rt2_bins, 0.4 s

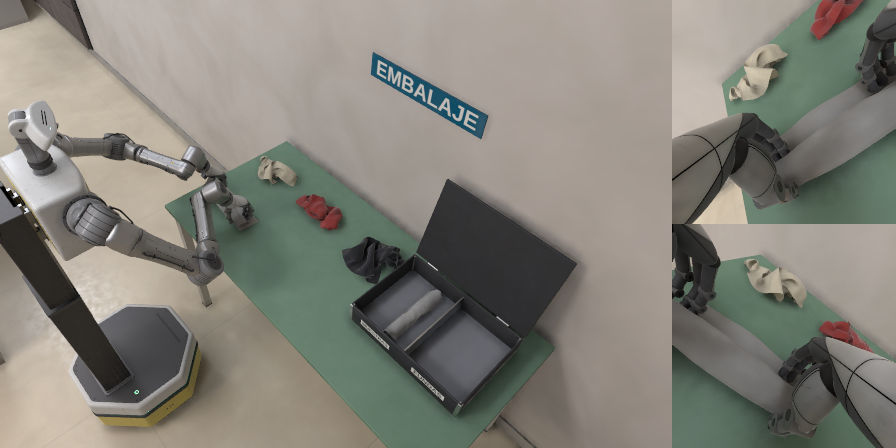R 614 -112 33, -13 1 -99, 99 -7 -13, 55, tips 13 15 134, 25 87 135, 7 87 136, -11 87 131. L 633 79 34, -24 2 -97, -97 7 24, 33, tips 14 -24 135, 25 -73 136, 7 -73 136, -11 -64 131. Base. Camera -89 -1423 1603, 47 47 -75, 73 -69 2

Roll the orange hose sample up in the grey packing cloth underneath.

0 129 128 126 127 100 128 119 128 128 128 128 128 128 128 128 128 128 128 128 131 128 129 130 160 128 211 128 128 128 128 128 128 128 128 128 128 128 128 128 128 128
